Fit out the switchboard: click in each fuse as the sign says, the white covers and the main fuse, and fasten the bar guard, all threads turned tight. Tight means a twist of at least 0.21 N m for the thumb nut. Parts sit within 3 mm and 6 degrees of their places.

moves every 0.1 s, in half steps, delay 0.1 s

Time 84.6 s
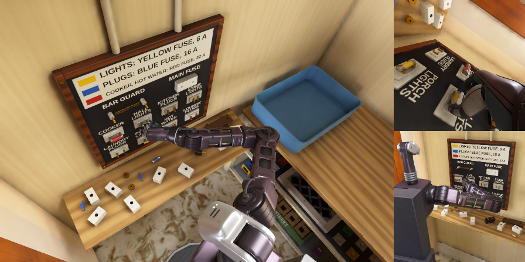C556 R469707390443517580418499442015t513520604i513558605m506538552r492536547l482536542e578697371

Ri507462479
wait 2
R495502503t501521494i503478493
R498502500t500499500i501500500
R498500498t500498500i500502500
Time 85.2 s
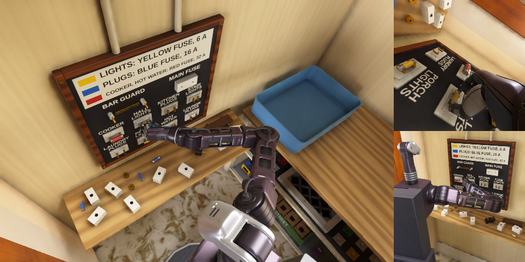C556 R469707390443517580418499442016t513520604i514558605m506538552r492536547l482536542e578697371

R501500494t500496500i500504500
R505500485t500490500i500510500m500499502r500499501l500499501
R510502478t500478499i500521499m500499505r500497503l500498504
R516506471497498495500t499483500i499516500r500499504l500499503
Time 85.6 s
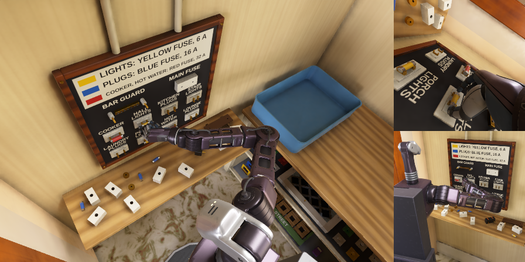C556 R469707388443517580418499442026t513513605i514566606m506537553r492536547l482535543e579697371

R519512467492496490500t499490500i499509500m500500505r500499503l501498505
R514520470483494482500t500499500m500500505r500500506l500500503
R507534477476492475500t500501500i500499500m500500505
R501550486470488468500l500500501
